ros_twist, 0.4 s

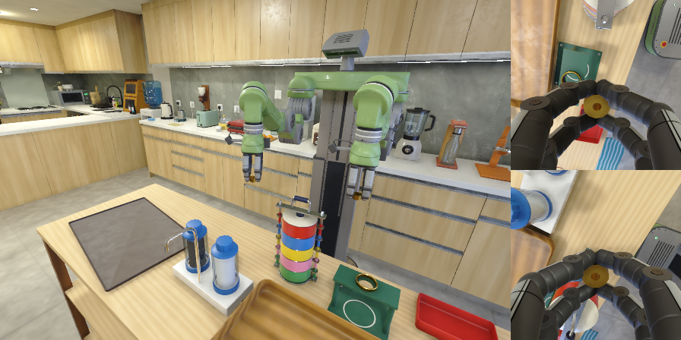R 657 -160 333, 0 0 -100, -94 -35 0, 0, tips 19 -6 146, 18 7 146, -18 6 146, -18 -7 146. L 656 160 350, -1 0 -100, -100 -9 1, 0, tips 19 7 146, 18 -6 146, -18 -5 145, -18 8 146. Base. Camera 1290 181 642, -82 -43 -37, -47 88 1

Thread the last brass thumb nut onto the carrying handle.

right_twist: {linear: {x: -0.004, y: 0.004, z: 0.003}, angular: {x: 0.00, y: 0.00, z: 0.00}}
right_gripper: {position: 0.000}
right_thumb: {thumb_x: 0.000, thumb_y: 0.000, thumb_z: 0.000}
right_index: {index_x: 0.000, index_y: 0.000, index_z: 0.000}
right_middle: {middle_x: 0.000, middle_y: 0.000, middle_z: 0.000}
right_ring: {ring_x: 0.000, ring_y: 0.000, ring_z: 0.000}
left_twist: {linear: {x: -0.004, y: 0.005, z: 0.002}, angular: {x: 0.00, y: 0.00, z: 0.00}}
left_gripper: {position: 0.000}
left_thumb: {thumb_x: 0.000, thumb_y: 0.000, thumb_z: 0.000}
left_index: {index_x: 0.000, index_y: 0.000, index_z: 0.000}
left_middle: {middle_x: 0.000, middle_y: 0.000, middle_z: 0.000}
left_ring: {ring_x: 0.000, ring_y: 0.000, ring_z: 0.000}
cmd_vel: {linear: {x: 0.000, y: 0.001}, angular: {z: 0.001}}
